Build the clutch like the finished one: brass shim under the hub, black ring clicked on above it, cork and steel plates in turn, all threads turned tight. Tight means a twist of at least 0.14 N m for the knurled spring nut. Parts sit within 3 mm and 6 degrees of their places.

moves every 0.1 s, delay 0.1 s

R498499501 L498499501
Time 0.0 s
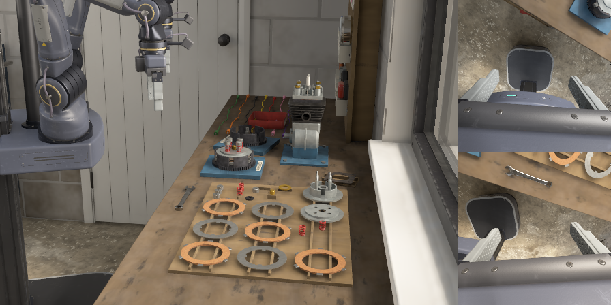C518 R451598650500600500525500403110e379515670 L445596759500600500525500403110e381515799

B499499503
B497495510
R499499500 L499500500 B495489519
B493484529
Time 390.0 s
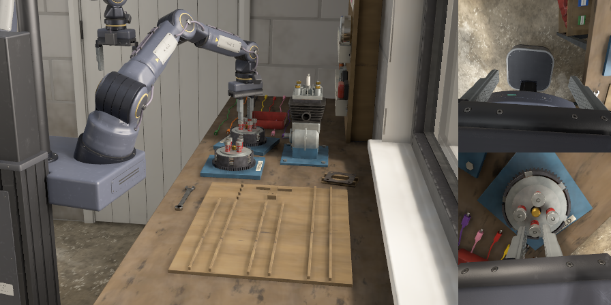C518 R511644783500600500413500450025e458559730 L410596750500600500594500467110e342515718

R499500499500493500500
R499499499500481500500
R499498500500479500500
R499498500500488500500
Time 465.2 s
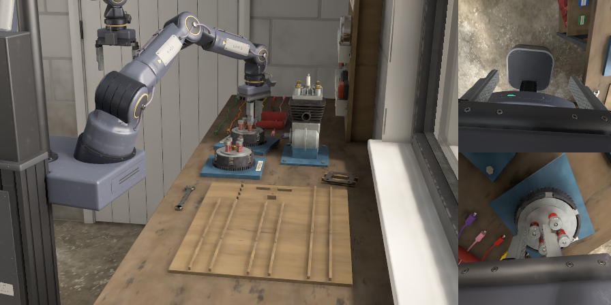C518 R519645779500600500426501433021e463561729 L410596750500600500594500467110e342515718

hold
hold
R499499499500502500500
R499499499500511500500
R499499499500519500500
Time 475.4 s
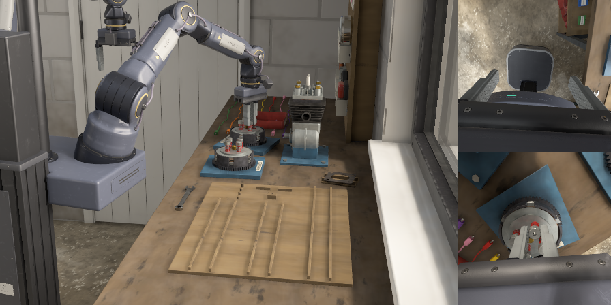C518 R515645771500600500427500431018e460553726 L410596750500600500594500467110e342515718

R499499499500505500500
R499499499500513500500
R499499499500514500500
hold
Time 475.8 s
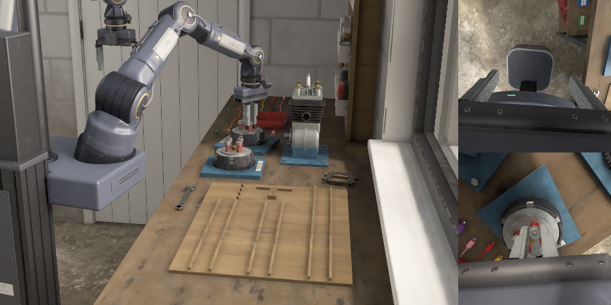C518 R515645771500600500422500437018e459553726 L410596750500600500594500467110e342515718

hold
hold
R499499499500501500510
R499499499500501500507
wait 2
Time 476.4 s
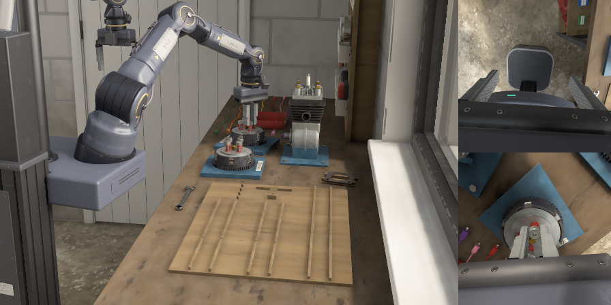C518 R515645771500600500418500443018e459554727 L410596750500600500594500467110e342515718

hold
hold
R499493500
R499484500
R497472497500500499540
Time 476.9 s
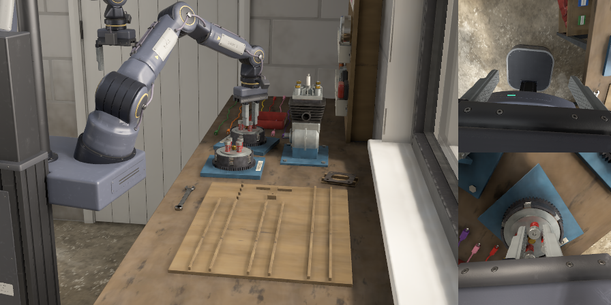C518 R515644771500600500418500443025e459553726 L410596750500600500594500467110e342515718

R494462493500500499540e489480491
R488459486500500500540e485473487
R481464477500500500540e481468481
R477469472500500500540e479466477
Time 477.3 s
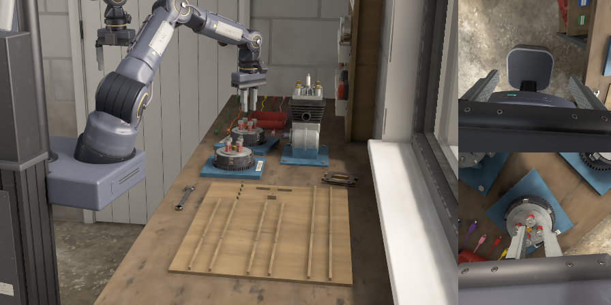C518 R513630768501600500418500443029e455545722 L410596750500600500594500467110e342515718

R475475470500500500527e480468475
R478480473e483473477
R483486480e488483483
R489490487e493490490
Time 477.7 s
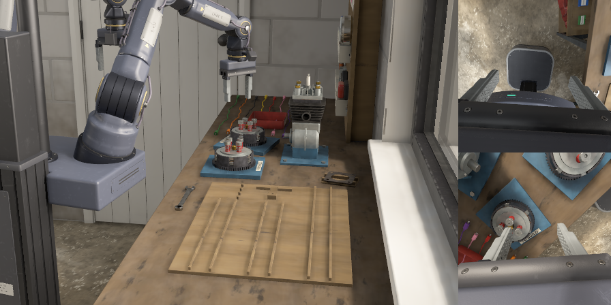C518 R504620757501600501418501443070e446531712 L410596750500600500594500467110e342515719

hold
hold
hold
hold
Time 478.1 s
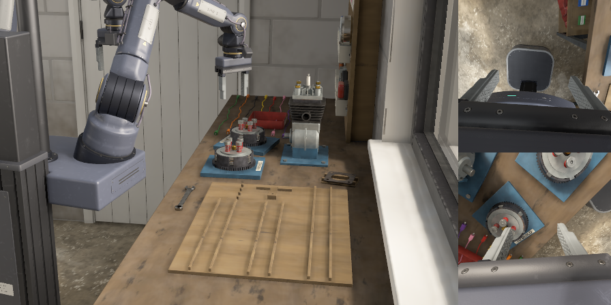C518 R501617754501600500418500443070e444528708 L410596750500600500594500467110e342515719

hold
hold
hold
hold
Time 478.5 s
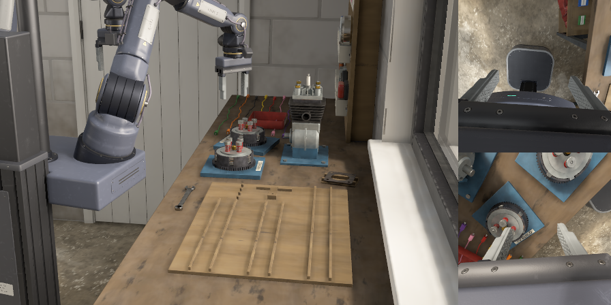C518 R501617754500600500418500443070e444528709 L410596750500600500594500467110e342515719

hold
hold
hold
hold
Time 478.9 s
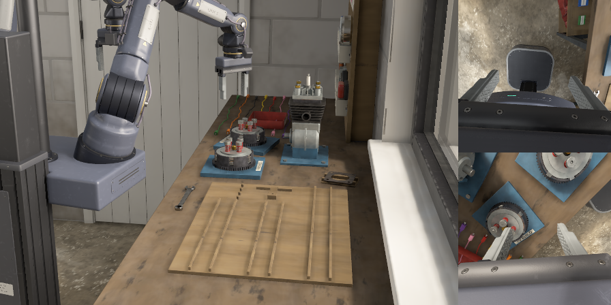C518 R501617754500600500418500443070e444528709 L410596750500600500594500467110e342515719

done
